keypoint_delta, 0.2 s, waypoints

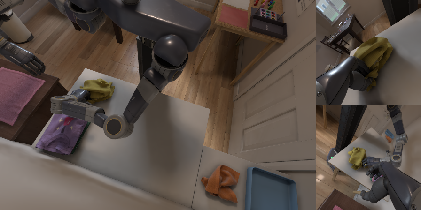R -553 612 462, -8 100 2, 95 9 -30, 50, tips 15 14 124, 21 79 125, 4 79 125, -13 80 122, -28 81 109. L -362 815 375, 0 100 1, -8 1 -100, 4, tips 16 -42 121, 21 -60 124, 4 -61 124, -13 -58 121, -28 -60 109. Base. Camera 1615, 7 91 41, 100 -7 0

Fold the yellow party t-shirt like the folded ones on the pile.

R500500500496500501504500498t500500500m500499500r500500500l500500500 L500506498501499501500500492t501496499i499505499m500503500r500501500l500501500 B500500500
